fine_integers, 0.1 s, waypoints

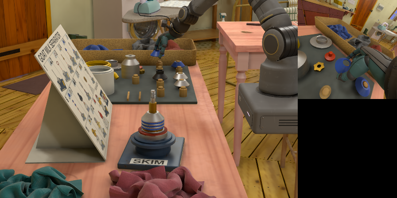R 450 -425 900, 39 13 -91, 31 -95 0, 36, tips 12 6 104, 13 72 105, 5 37 61. Base. Camera 466 1541 1343, 1 -95 -31, -100 -1 0
45027,-42486,89987,-29725,-4809,-6349,3591,1240,572,10436,1278,7186,10535,511,3659,6126,0,0,0

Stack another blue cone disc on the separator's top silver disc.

48715,-31248,92776,-28445,-8408,-6068,3420,1246,687,10438,1281,7059,10538,510,3664,6211,-8,-4,0
